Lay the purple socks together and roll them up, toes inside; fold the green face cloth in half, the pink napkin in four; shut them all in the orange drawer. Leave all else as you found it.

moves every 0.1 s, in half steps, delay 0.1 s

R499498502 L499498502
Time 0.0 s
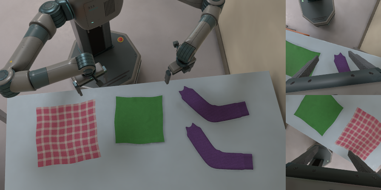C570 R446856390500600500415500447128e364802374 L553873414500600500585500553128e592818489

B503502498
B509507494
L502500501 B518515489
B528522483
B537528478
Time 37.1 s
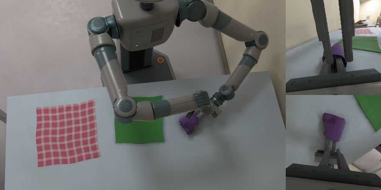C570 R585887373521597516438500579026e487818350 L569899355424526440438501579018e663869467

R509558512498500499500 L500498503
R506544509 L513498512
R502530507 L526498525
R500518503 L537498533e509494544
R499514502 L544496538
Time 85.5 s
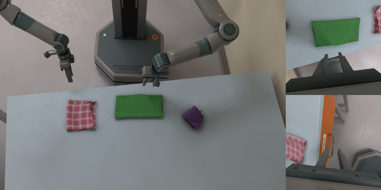C570 R405911423504594466489534593037e335806481 L515885407482598499402482495044e603813445

R504588465
R502590464e538548463
R503584467e539548465
R503576472e536542469
R504568475e532540474
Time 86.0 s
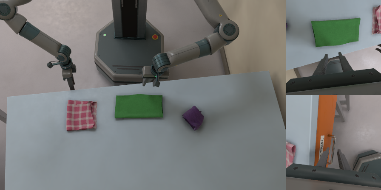C570 R406928416504594467489534594034e341815475 L515885406482598499402482495044e603813445

R504560478e531536476
R503552480
R504534485
R502518491499500502483
hold
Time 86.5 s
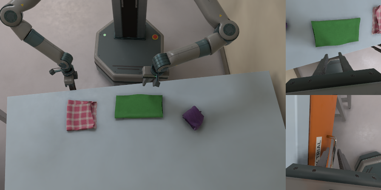C570 R406939412504594466489534593034e347822470 L515885406482598499402482495044e603813445

R501500498499498502477
hold
R501496496498500499500
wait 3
R497494510498502499500
R497494528
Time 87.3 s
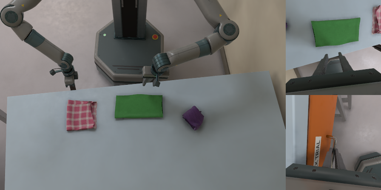C570 R406940412504594466488534593012e347822470 L516885407482598499402482495044e603813445

R492494557501504498500
R489494587506504499500
R486494615510502500500e469496541
R485494629514502501500e466492545
R484496636514502501500e465490546
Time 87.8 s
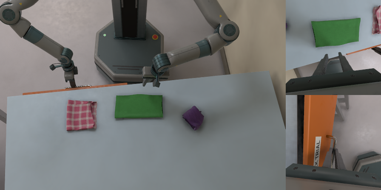C570 R405940422504594467488533594012e343823476 L516885406482598499402482495044e603813445

R485496639514502501500
R485496639516504499500
R485496639517504501500
R485498639517502501500e471496551
R486498638516502499500e474496551
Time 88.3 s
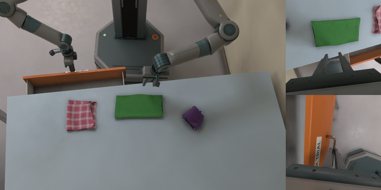C570 R402939448502597475488525596012e336823487 L515885406482598499402482495044e603813445

R488498639516502499500e472500559
R487498636516504499500e472504567
R490498616513504500500e476504557
R493500588511504498500e484502541
R498500556e490500523
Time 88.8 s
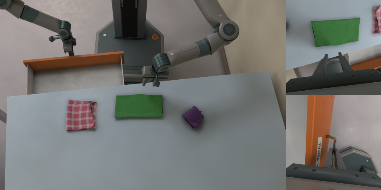C570 R399939474501599484488516598012e331823499 L515885407482598499402482495044e603813445

Re496498509
hold
hold
hold
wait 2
R505500504502502497510
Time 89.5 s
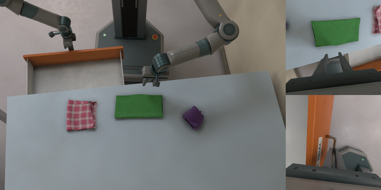C570 R398939481501599486488514598012e329823502 L515885406482598499402482495044e603813445

hold
R503496502502502497513
R500476503503502500500
R495454506506502499500
R486430509512502501500
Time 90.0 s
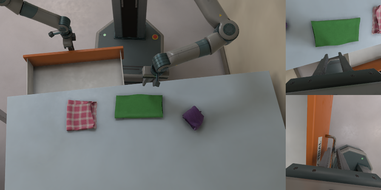C570 R398938481502599488489512599026e329822502 L515885407482598499402482495044e603813445

R471412505520502500500
R454394498530500503500
R444382488540500503494
R449380461545500504500
R462386431542506504500
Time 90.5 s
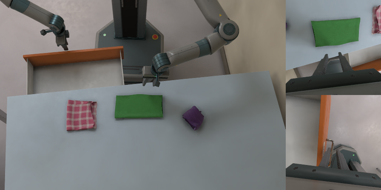C570 R390920481500600505490495599020e324810507 L515885407483598499402482495044e603813445

R485402391526524505500e520458425
R506418356508546509500
R520432335494562511500
R526440327487572510500
R529444323483574509500
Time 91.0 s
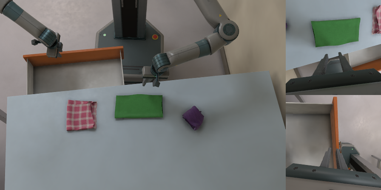C570 R388903456500599517514483598020e327801495 L515885406483598499402483495044e603813445

R530446322481576508500e546484409
R530450319481576505500
R531452317482576504500
R532462319486578502500
R534472317489582502506e581502396
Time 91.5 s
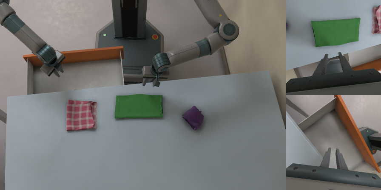C570 R394893421501600506562495579020e336799478 L515885406483598499402483495044e603813445

R538488318493586500500e598510388
R541500317496590499508e613518385
R542508323498588499500e626524384
R540510332500584500511
R532506361500570500500
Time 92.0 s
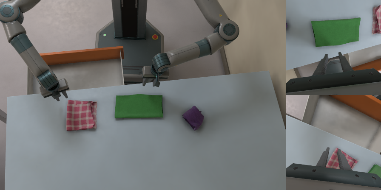C570 R401892385504600503595496531045e355801456 L515885406483598499402483495044e603813445

R525504398498552499500
R514502442497532500500
hold
R500500493
hold
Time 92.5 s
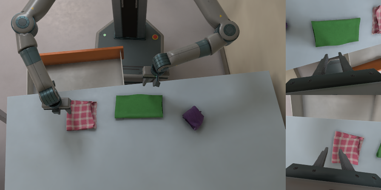C570 R405892368505600502600495502046e372804444 L516885406482598499402482495044e603813445

hold
hold
R504526501499500502500
R510550500498502503500
R513564500
R511560498496502502500
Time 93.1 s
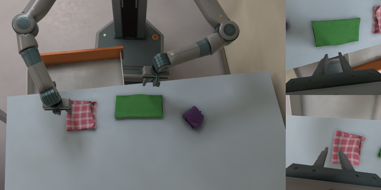C570 R406896368504600501600496501046e373805444 L516885407482598499402482495044e603813445

R507548500
R503540502
R500524503
R500512503
hold
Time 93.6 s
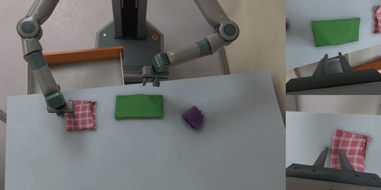C570 R407906367503600500600497500045e376811443 L516885407482598499402482495044e603813445

hold
R506504502
R510504503500500500489
R515504504
R515504504502500501489
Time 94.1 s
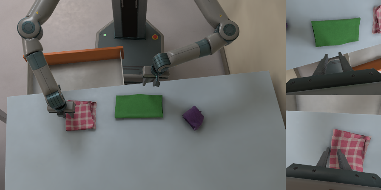C570 R408906367504600499600496500034e376811443 L516885407482598499402482495044e603813445

R516504505
R515504504500500500490
R515504504500500500490
R515506504500500500493
R512506504500498500493
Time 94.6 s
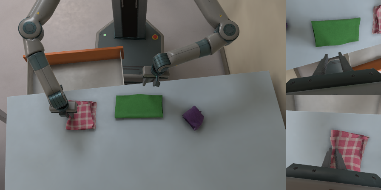C570 R411906367504600500600496500010e377811443 L516885407482598499402482495044e603813445

R508506503500498500495
R505506504500500500495
R502500504500500500495
R502478504
R502448504
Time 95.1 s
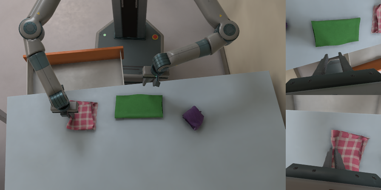C570 R412906367504600499600496501009e378811442 L516885407482598499402482495044e603813445

R502412504
R502386504
R504376505
R505374504503500500500
R503374502
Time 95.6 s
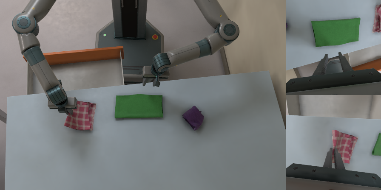C570 R412888367503600499600497501009e374803443 L516885407482598499402482495044e603813445

R504376501
R503390502e504442495
R504410505
R502440504
hold
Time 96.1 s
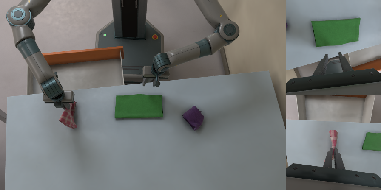C570 R413867367504600500600496501009e372791443 L516885407482598499402482495044e603813445

hold
hold
hold
hold
hold
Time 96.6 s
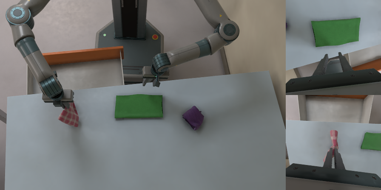C570 R413864367504600500600496501009e372788443 L516885406482598499402482495044e603813445

hold
hold
hold
hold
R497498528
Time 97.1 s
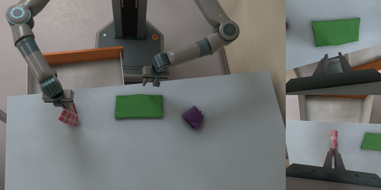C570 R413864367504600500600496501009e372788443 L516885406482598499402482495044e603813445

R489496557500498500500
R481494601499496502500
R476492635499494502500
R471492661500494503500
R470492675502492501500
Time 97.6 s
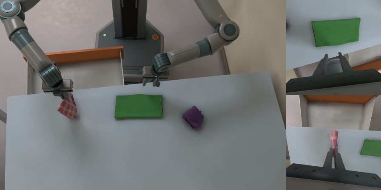C570 R410864382502600499600498503009e361787451 L516885406482598499402482495044e603813445

R469492680503492502500e405490596
R469494683504492501500e409492599
R469494683503492502500e417496603
R469500680503492502500e424502603
R471530667e435520596
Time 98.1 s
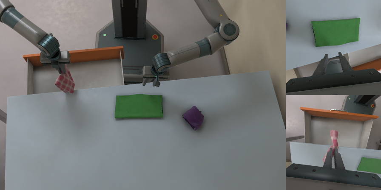C570 R404863417501600499600499508009e341786471 L516885406482598499402482495044e603812445

R477562643503494502500e451532578
R485602602e472548549
R491632561e492558517
R497650528e504560495
R497656510
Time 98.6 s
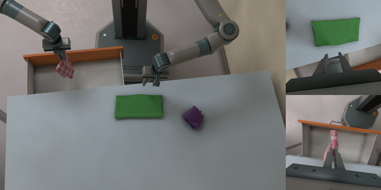C570 R400879439499600500599501511009e331792485 L515885407482598499402482495044e603813445

R485646504
R467632500
R447612497
R429598494
R418586493
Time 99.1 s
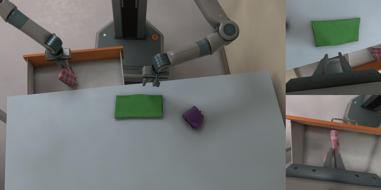C570 R394907439500600501599500511009e333804485 L515885406482598499402482495044e603813445

R413580492e490516523
R412578491
R412578491
R412578491
R410576492
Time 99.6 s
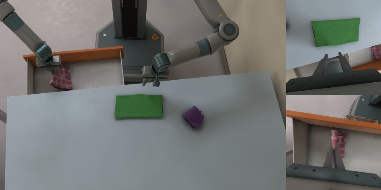C570 R377923437500600500599500511009e331808490 L515885406482598499402482495044e603813445

R410576492
R413574492
R419564491
R428550493
R436536494
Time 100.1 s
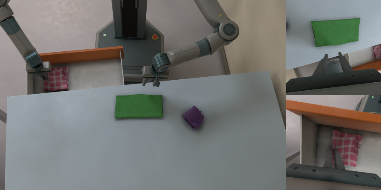C570 R360938435500600500599500511009e331813491 L515885406482598499402482495044e603813445

R444526495e506508492
R460514497e505504494
R474504498500500500513
R486492499
R490482500500500500514
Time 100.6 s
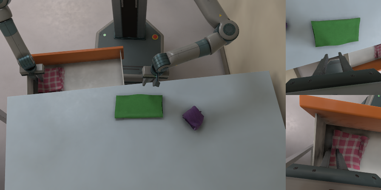C570 R351943434500600500599500511022e331815491 L515885406483598499402482495044e603813445

R490464500
R490446500
R492422501
R492400501
R498378503
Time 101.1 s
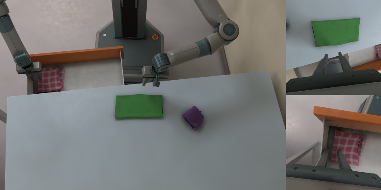C570 R349934434500600500599500512034e329811494 L515885406483598499402482495044e603813445

R499366502
R502376501
R502402501
R503440502
R503470502
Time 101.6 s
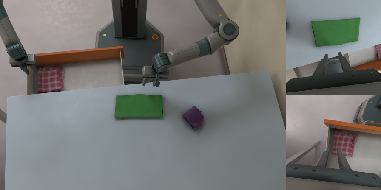C570 R348912434500600500599500512034e324802504 L515885407482598499402482495044e603813445

hold
R502494501
hold
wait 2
R513472502
R528442503e496478505
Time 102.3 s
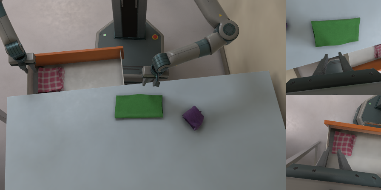C570 R348909434500600500599500512034e324801505 L515885407483598499402482495044e603813445

R548408504 L503498500
R566390500500498500500 L504498498500498500500
R593398483500486500500 L507500488503486500500
R617418461502472501500 L509502474505470496500
R638450437502458501500e544490383 L513506462508456496500
